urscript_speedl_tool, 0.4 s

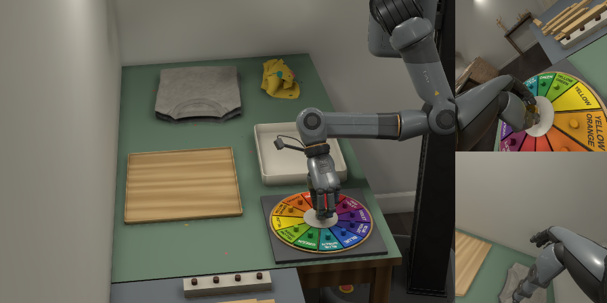R -93 701 2015, 0 100 0, -98 0 18, 96, tips 17 -13 122, 29 106 123, 6 107 125, -18 107 121. L 195 1136 1557, 0 100 0, -30 0 95, 18, tips 18 -30 123, 25 -62 123, 6 -66 123, -13 -40 61. Base. Camera 1189, -2 52 85, 100 3 0

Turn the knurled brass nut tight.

speedl(in_tool([0.000, 0.000, 0.000, 0.00, 0.00, 0.00]), a=5) # right
rq_move(0) # right
set_thumb([0.000, 0.000, 0.000]) # right
set_index([0.000, 0.000, 0.000]) # right
set_middle([0.000, 0.000, 0.000]) # right
set_ring([0.000, 0.000, 0.000]) # right
speedl(in_tool([-0.003, 0.003, 0.001, 0.00, 0.01, 0.81]), a=5) # left
rq_move(251) # left
set_thumb([-0.004, 0.013, 0.007]) # left
set_index([0.000, -0.005, 0.001]) # left
set_middle([0.000, -0.006, 0.003]) # left
set_ring([0.000, -0.002, -0.010]) # left
set_base([0.000, 0.000, 0.000])
